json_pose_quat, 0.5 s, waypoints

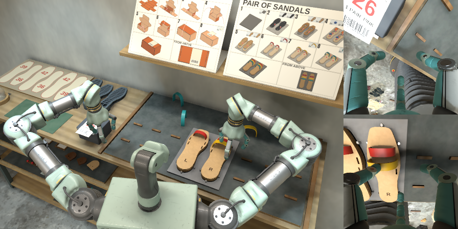R 453 -257 97, 2 2 -100, -73 -68 -3, 94, tips 0 -56 146, 47 27 147, -47 27 147. L 452 298 126, 8 -7 -99, 73 -67 10, 77, tips 0 47 146, 40 -23 147, -40 -23 147. Base. Camera -485 -149 1076, 75 11 -65, 13 -99 -2
{"right": {"position": [0.453, -0.257, 0.097], "rotation": [0.012, -0.916, 0.400, -0.006], "gripper": 0.094, "thumb": [0.000, -0.056, 0.146], "index": [0.047, 0.027, 0.147], "middle": [-0.047, 0.027, 0.147]}, "left": {"position": [0.452, 0.298, 0.126], "rotation": [0.047, 0.914, 0.403, 0.022], "gripper": 0.077, "thumb": [0.000, 0.047, 0.146], "index": [0.040, -0.023, 0.147], "middle": [-0.040, -0.023, 0.147]}, "base": [0.000, 0.000, 0.000]}

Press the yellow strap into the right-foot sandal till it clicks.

{"right": {"position": [0.452, -0.258, 0.098], "rotation": [0.002, -0.917, 0.400, 0.002], "gripper": 0.093, "thumb": [0.000, -0.053, 0.148]}, "left": {"position": [0.453, 0.298, 0.125], "middle": [-0.040, -0.024, 0.147]}}
